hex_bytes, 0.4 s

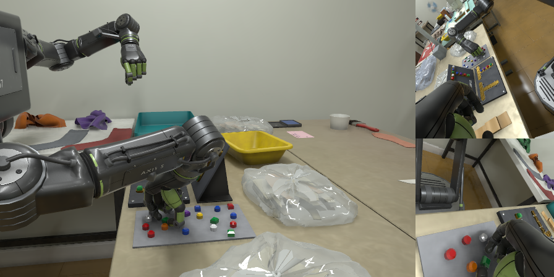R -86 337 655, 7 100 7, -74 0 68, 11, tips 17 28 106, 18 66 108, 6 43 74, -10 40 66, -21 39 59. L -258 100 1159, 0 100 0, -31 0 95, 17, tips 17 -25 106, 17 -70 108, 6 -44 74, -10 -40 66, -21 -39 59. Base. Camera 1098, 0 23 97, 100 0 0

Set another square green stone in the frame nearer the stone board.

7F2802809800800800F988018288018117AE800800800800800800800800800800800800800800800800D1A800800800800800800800800800800800800800800800800800800
